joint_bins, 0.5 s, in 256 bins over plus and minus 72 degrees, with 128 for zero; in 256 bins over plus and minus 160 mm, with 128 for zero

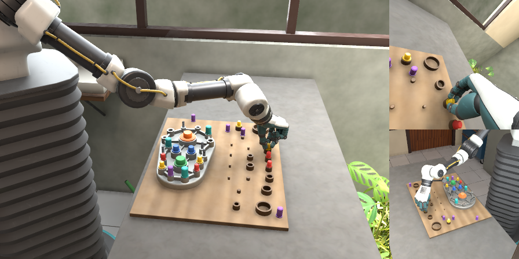R joints 40 21 48 33 -52 -28, 619 -412 46, 5 0 -100, 99 13 5, 7, tips 15 35 125, 24 58 126, 6 57 126, -10 40 66, -21 39 59. Torso joints 418. Base. Camera -125 -1140 687, 47 73 -50, 84 -54 0

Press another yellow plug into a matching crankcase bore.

122 130 145 126 119 136 0 129 137 124 128 125 127 128 125 126 128 128 126 129 128 126 128 128 128 128
